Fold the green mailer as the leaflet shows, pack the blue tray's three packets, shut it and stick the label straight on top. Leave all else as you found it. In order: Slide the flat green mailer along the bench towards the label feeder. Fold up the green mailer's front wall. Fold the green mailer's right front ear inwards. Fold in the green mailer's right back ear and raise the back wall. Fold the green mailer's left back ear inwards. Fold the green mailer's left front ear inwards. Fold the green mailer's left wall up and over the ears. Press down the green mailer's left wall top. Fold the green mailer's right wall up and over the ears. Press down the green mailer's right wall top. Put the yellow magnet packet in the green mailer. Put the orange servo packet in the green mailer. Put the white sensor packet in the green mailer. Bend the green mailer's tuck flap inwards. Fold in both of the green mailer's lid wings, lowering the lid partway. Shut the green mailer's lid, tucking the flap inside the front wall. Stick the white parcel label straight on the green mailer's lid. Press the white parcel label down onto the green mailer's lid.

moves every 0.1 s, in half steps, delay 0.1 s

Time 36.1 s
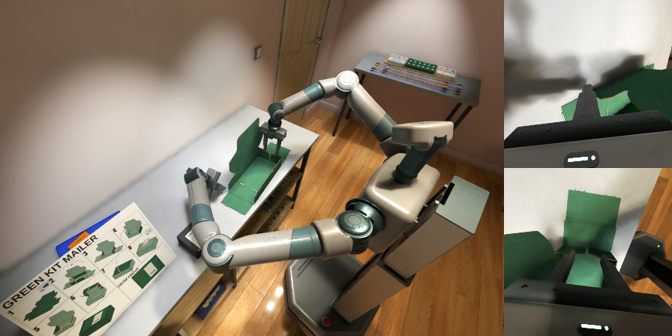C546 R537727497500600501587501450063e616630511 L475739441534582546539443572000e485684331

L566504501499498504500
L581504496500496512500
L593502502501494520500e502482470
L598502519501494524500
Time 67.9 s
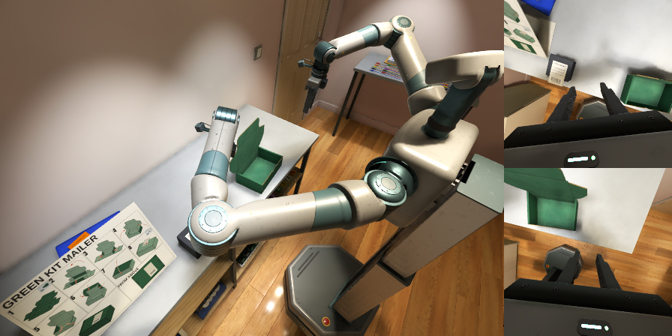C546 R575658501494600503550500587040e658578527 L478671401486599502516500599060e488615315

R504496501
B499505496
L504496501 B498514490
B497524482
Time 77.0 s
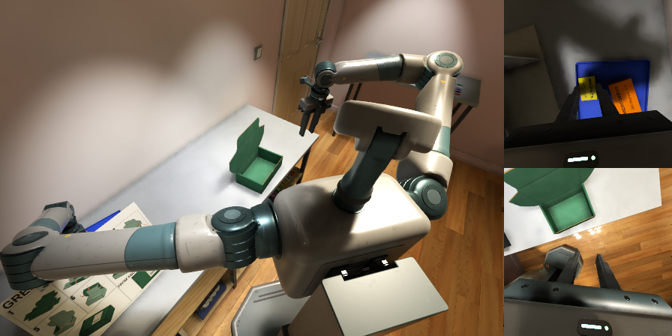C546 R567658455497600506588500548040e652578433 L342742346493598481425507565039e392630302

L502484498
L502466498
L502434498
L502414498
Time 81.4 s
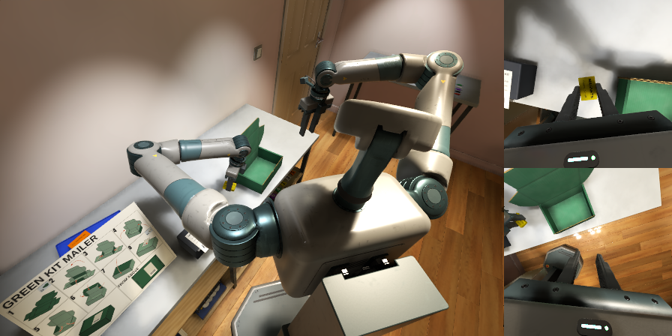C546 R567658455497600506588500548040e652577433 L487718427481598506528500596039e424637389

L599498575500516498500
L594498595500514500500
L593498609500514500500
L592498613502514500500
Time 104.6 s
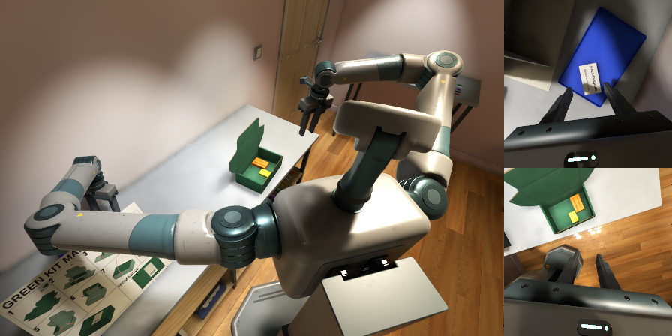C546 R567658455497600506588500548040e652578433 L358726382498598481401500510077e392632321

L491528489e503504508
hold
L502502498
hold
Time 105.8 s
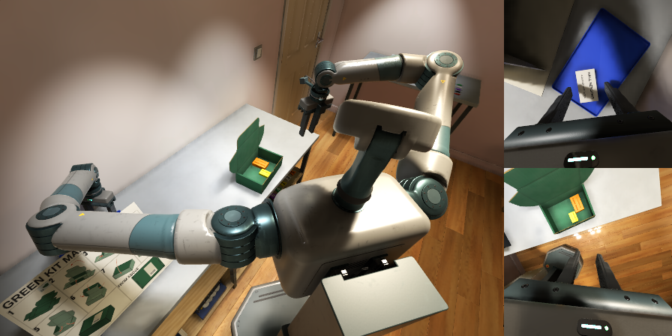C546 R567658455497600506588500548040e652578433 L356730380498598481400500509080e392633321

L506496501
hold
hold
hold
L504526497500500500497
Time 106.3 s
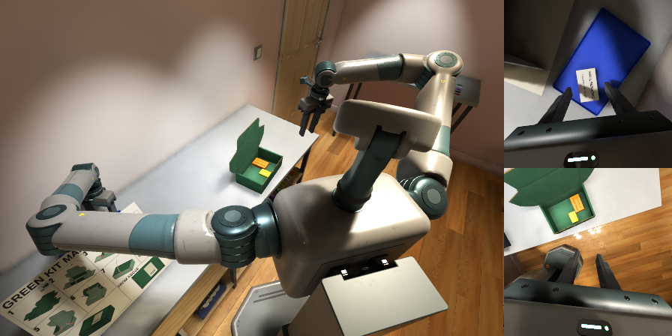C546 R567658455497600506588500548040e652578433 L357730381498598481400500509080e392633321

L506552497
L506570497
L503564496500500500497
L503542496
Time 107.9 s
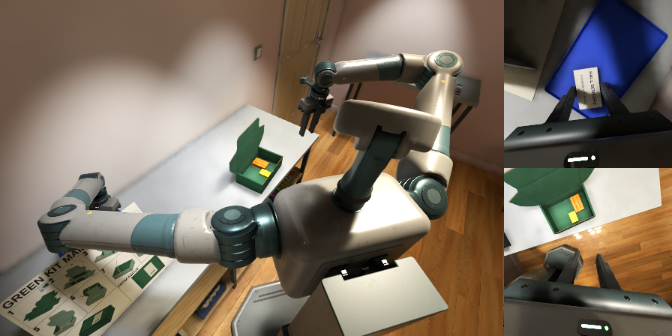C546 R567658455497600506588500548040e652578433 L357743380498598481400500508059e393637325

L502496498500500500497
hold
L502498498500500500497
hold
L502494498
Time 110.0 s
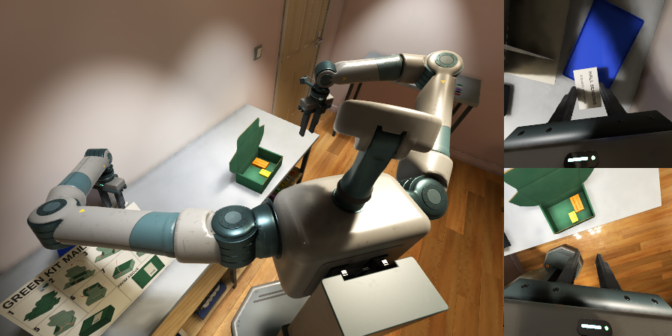C546 R567658455497600506588500548040e652578433 L368720393495598481404500526055e392631325

L610490581500542500500
L622494570500546500500
L632496558500548500500
L636496552500550500500
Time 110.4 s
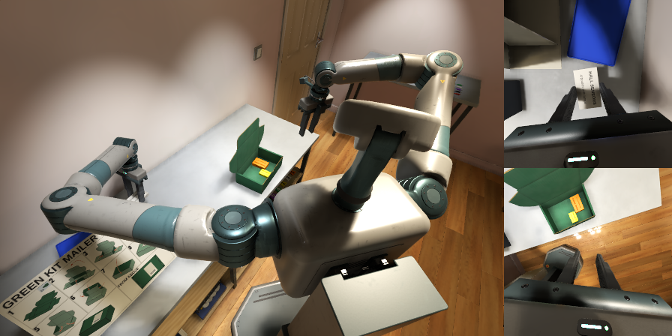C546 R567658455497600506588500548040e652578433 L386718407490598483413500549055e394631334

L639498548500550498500e516502563
L639498548500550498500e519506567
L639498548500550498500e523506572
L641496549500550498500e528510578
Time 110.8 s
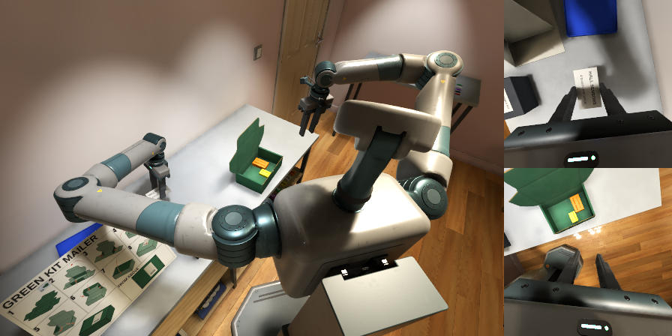C546 R567658455497600506588500548040e652578433 L408718416486598487430500572055e396632343

L639498544500550500500e530508579
L642496539500548500500
L644496527500548500500
L645496517500548498500
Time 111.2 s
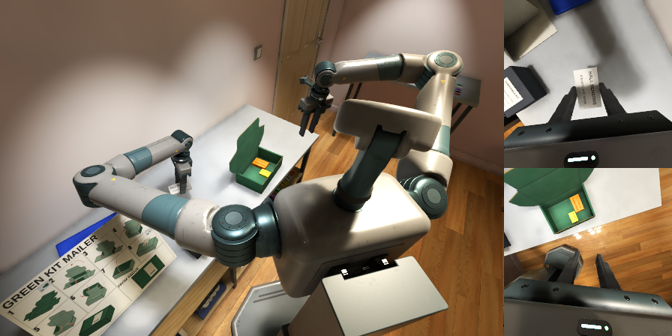C546 R567658455497600506588500548040e652577433 L431718423482598491453500588055e400633355

L646498507500548498500
L647498503500548498500
L649498503500548500500e553508586
L649498503500548500500
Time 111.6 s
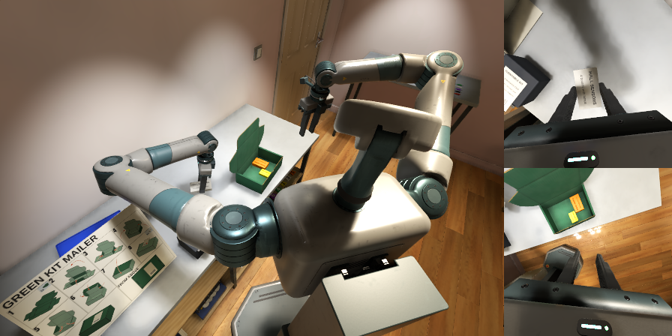C546 R567658455497600506588500548040e652577433 L457718425481598497482500598055e409636371

L649498503500550500500
L647498503500548500500
L641498504500548498500
L630498511500544498500
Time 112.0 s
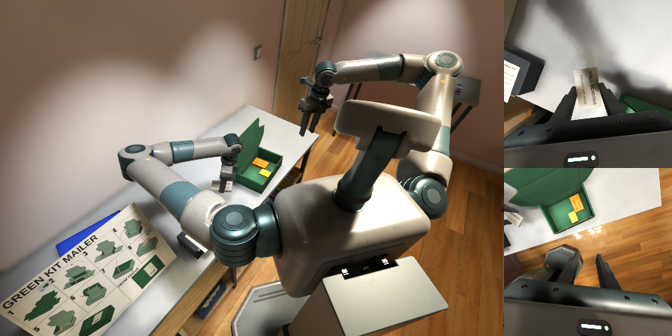C546 R567658455497600506588500548040e652578433 L479718426480598502507500600055e417637382

L609498526500538498500
L591498546500532500500
L575498576500528500500
L565498601500526500500
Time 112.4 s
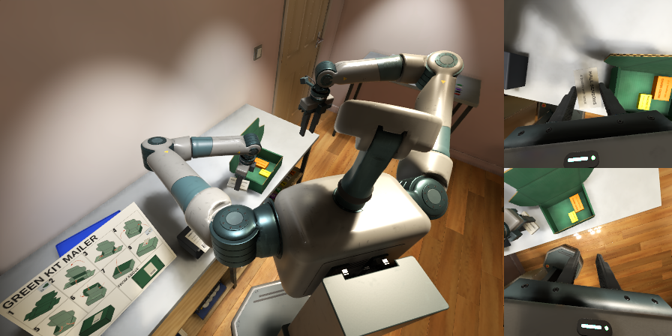C546 R567658455497600506588500548040e652578433 L498718433481598506530500595055e433638397

L561498619500526498500
L560500625500526498500
L552506612500524498500
L543514590502522500500
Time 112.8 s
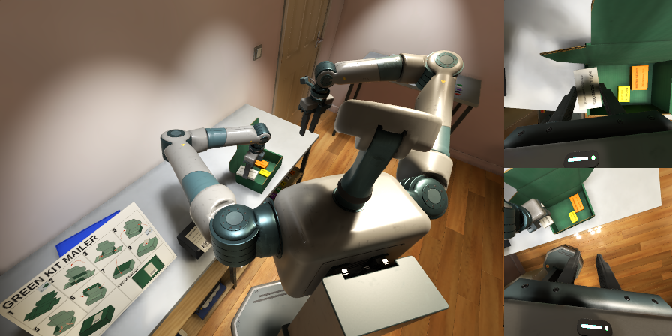C546 R567658455497600506588500548040e652578433 L507719451483598507542501591055e443638404

L528532564
L517554541
L507588521
L503610508
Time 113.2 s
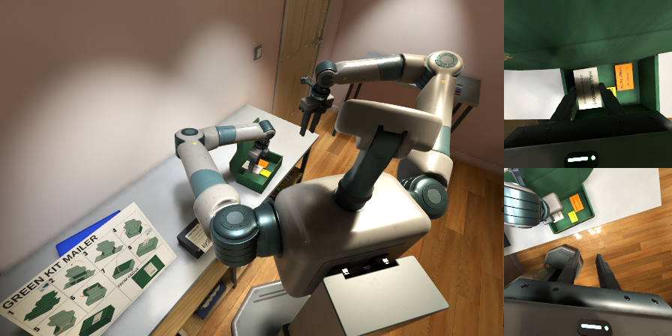C546 R567658455497600506588500548040e652578433 L512727462483598509549501587055e454642410

L500604502
L500580498
L500546498
L498520498502500500508
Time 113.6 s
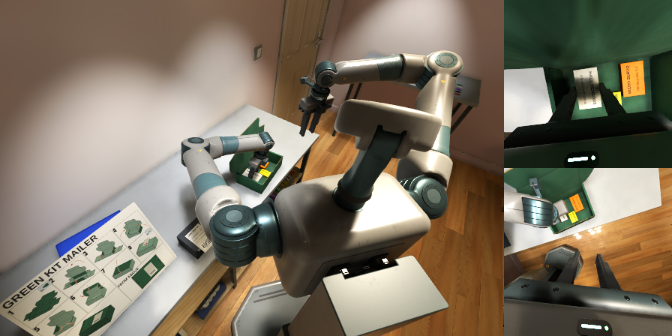C546 R567658455497600506588500548040e652578433 L512741463483598509549500587055e457649409

hold
hold
hold
hold
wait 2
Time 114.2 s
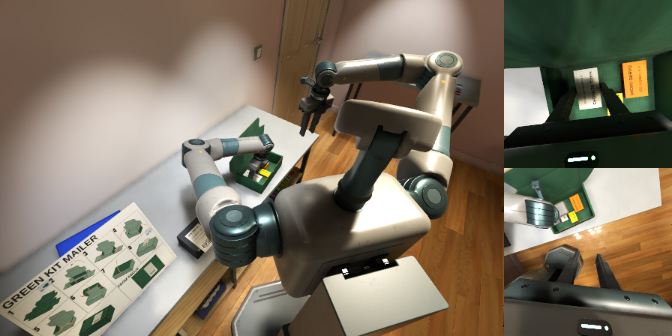C546 R567658455497600506588500548040e652578433 L512742463483598510549500587063e457651409

hold
L497500496
hold
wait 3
L501456496
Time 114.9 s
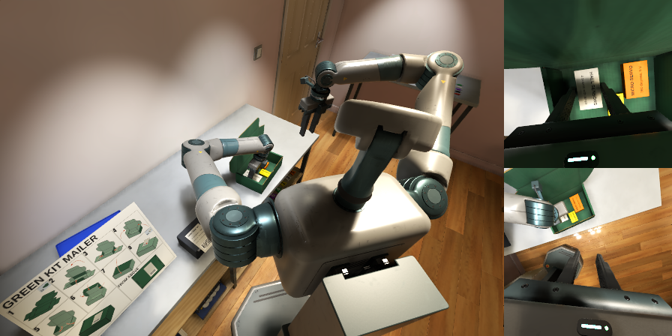C546 R567658455497600506588500548040e652578433 L511743463483598510549500587063e457651408

L503414496
L503380496
L503378492
L500396486
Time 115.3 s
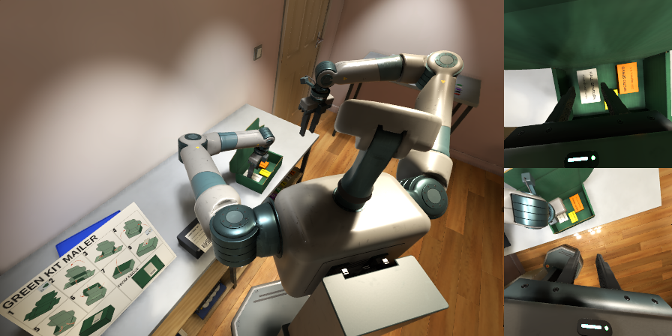C546 R567658455497600506588500548040e652578433 L512730462483598510549499587063e455645409

L497420477498498498500
L492446457498494498500e473464492
L484462435497488496500e460478483
L478472408497484496500
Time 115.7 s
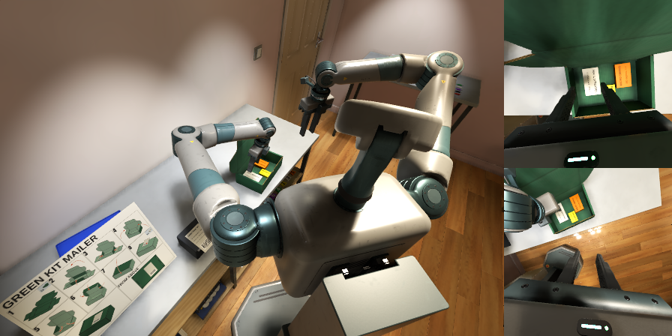C546 R567658455497600506588500548040e652578433 L512717458484598509547499588063e451637409

L472476387497480496500
L472480375497480496500
L472482377497480496500
L479486411497484496500
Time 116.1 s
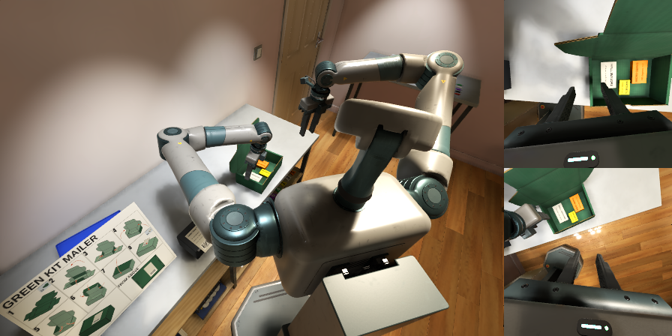C546 R567658455497600506588500548040e652577433 L507713438486599506537499593063e438635402

L488492450
hold
hold
hold
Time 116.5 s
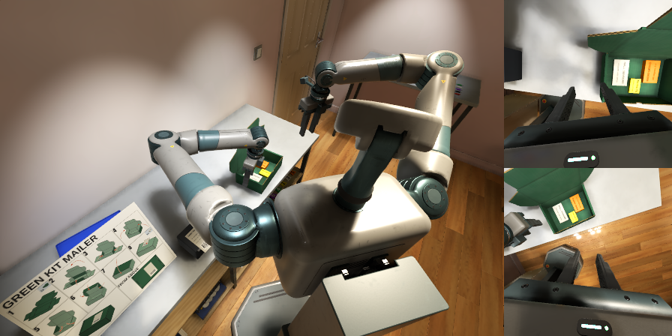C546 R567658455497600506588500548040e652577433 L505712432487599505533499594063e435635399

hold
hold
hold
B500496503
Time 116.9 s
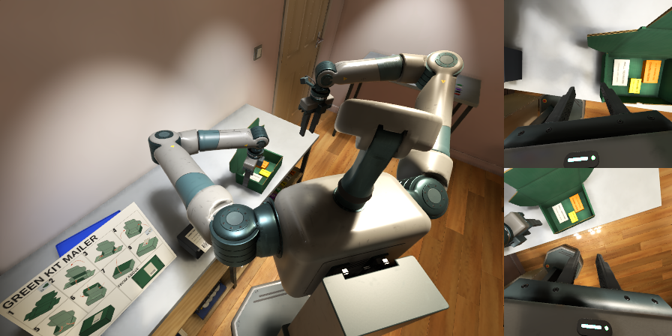C546 R567658455497600506588500548040e652577433 L505712432487599505533500595063e435635400

B499489509
B498480516
B498472523
B497465529
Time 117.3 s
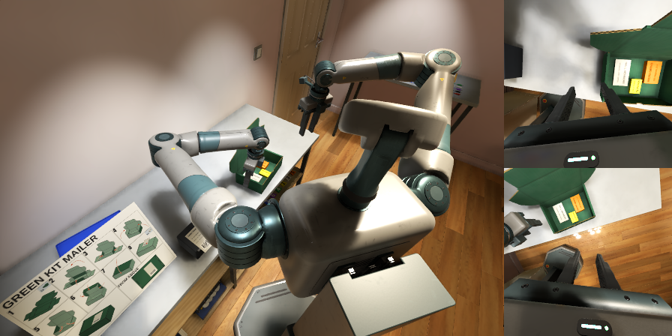C546 R567658456497600506586500551040e653577436 L506712431487599504530500596063e437635397

B497458535
B497451540
B497445545
B497440549
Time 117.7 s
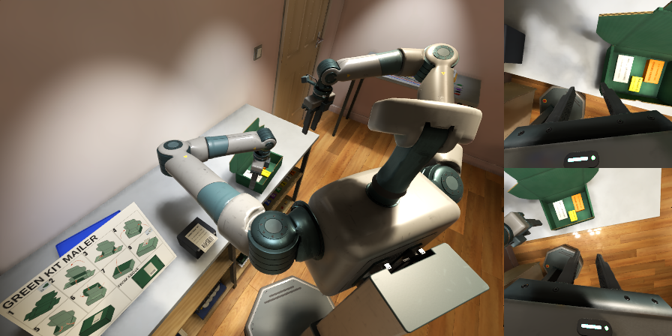C546 R570658459496600506580500560040e657577448 L513712428487599503519500598063e446635388

B497436553
B497432556
B497429559
B497427560
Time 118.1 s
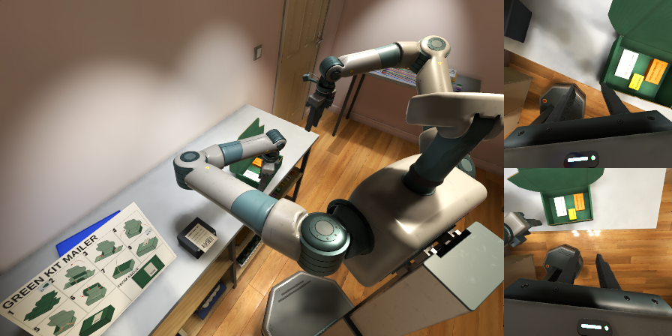C546 R574658465495600505570500572040e661577467 L522712426486599501504500600063e462635375

B497427561
B497427561
B497427561
B496428559
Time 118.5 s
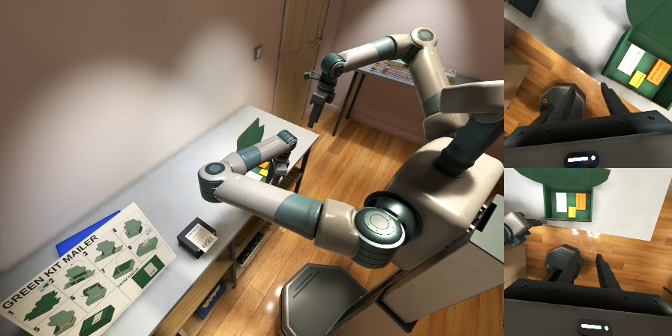C546 R577658472494600504556500583040e662577489 L532712424486599498486500599063e482635364

B496431557
B497435554
B497440550
B497445546
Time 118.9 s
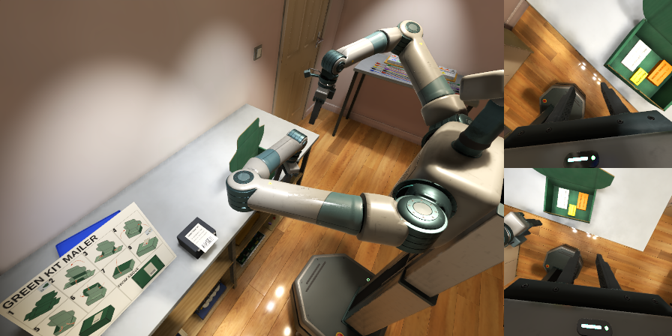C546 R578658480494600503540500592040e658577515 L543712425487599496468500595063e508635355

B497451541
B498457536
B498464530
B498471524
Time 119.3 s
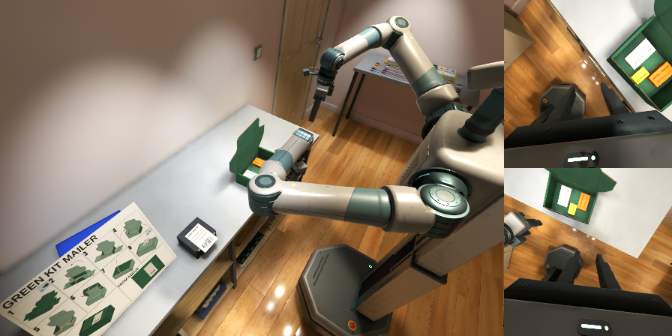C546 R578658484494600502531500595040e654577525 L549712425487599494459500591063e519635353

B498479518
B498487511
hold
hold
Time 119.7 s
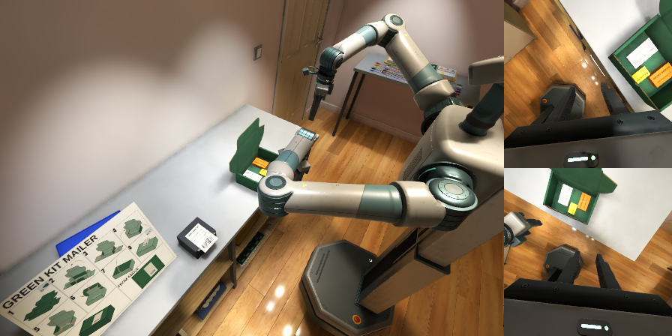C546 R578658486493600502526500597040e652577532 L551712426488599494455500589063e526635352

hold
hold
hold
hold
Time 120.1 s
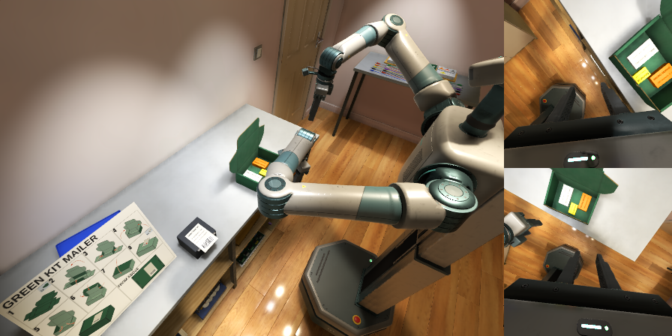C546 R577658485494600502526500597040e652577532 L551712425488599494455500589063e526635352

hold
hold
hold
hold
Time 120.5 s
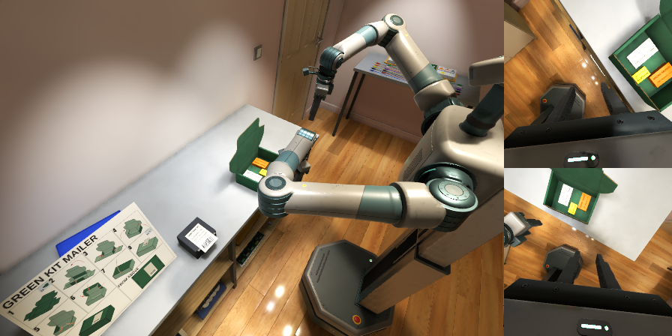C546 R578658486493600502526500596040e652577532 L551712426488599494455500589063e526635352

hold
Re496506499 Le500504500
Re498510498 L502496498e500506500
R502496498e499512496 Le498508500
Re501516496 Le498508502
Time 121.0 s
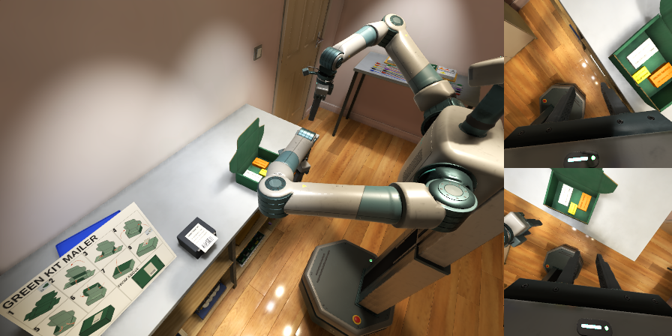C546 R578658486493600502526500597040e652578532 L551712426488599494455500589063e526636352

Re501518496 Le498510502
Re501520494 Le498514502
Re501522494 Le498516502
Re501526492 Le498518502
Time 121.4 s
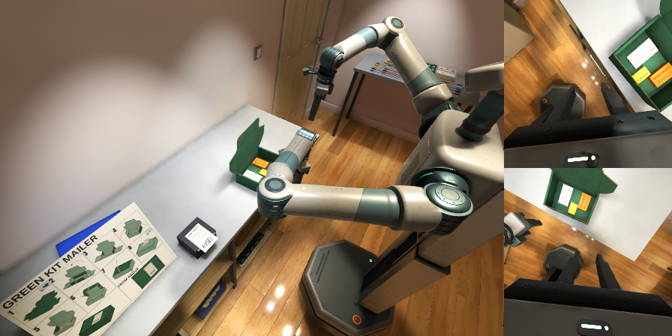C546 R578658486493600502526500596040e653581531 L551712426488599494455500589063e526638352

Re503528492 Le498518502
Re503530490 Le498520502
Re503532490 Le498520502
Re501534490 Le498522500
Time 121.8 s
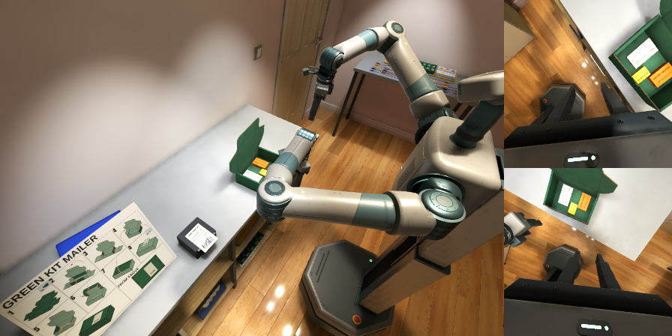C546 R578658486493600502526500597040e654584530 L551712426488599494455500589063e525640352

Re501534490 Le500522502
Re502534488 Le500522502
Re502536488 Le500522502
Re502536486 Le500522502
